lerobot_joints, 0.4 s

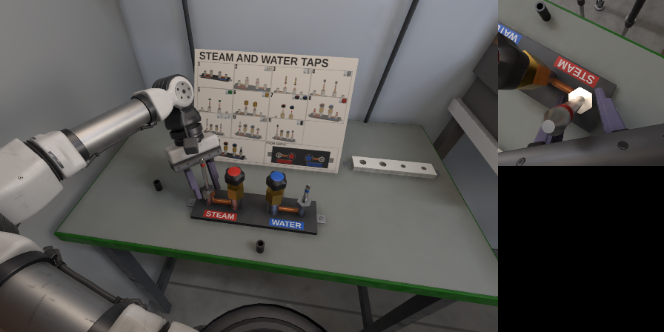R joints -82 102 89 106 55 98 113, 594 163 63, -33 -29 -90, -66 75 0, 38. Torso joints 571. Base. Head 8 46. Camera 250 12 514, 69 10 -72, 15 -99 0
{"j1.pos": -81.9, "j2.pos": 101.5, "j3.pos": 89.4, "j4.pos": 106.4, "j5.pos": 55.0, "j6.pos": 98.0, "j7.pos": 113.3, "grip.pos": 35, "t1.pos": 571.5, "forward.pos": 0.0, "left.pos": 0.0, "turn_left.pos": 0.0, "pan.pos": 8.5, "tilt.pos": 45.9}

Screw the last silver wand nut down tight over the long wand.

{"j1.pos": -92.5, "j2.pos": 103.9, "j3.pos": 89.7, "j4.pos": 113.1, "j5.pos": 51.2, "j6.pos": 81.3, "j7.pos": 83.2, "grip.pos": 35, "t1.pos": 572.4, "forward.pos": 0.0, "left.pos": 0.1, "turn_left.pos": 0.0, "pan.pos": 8.5, "tilt.pos": 45.9}
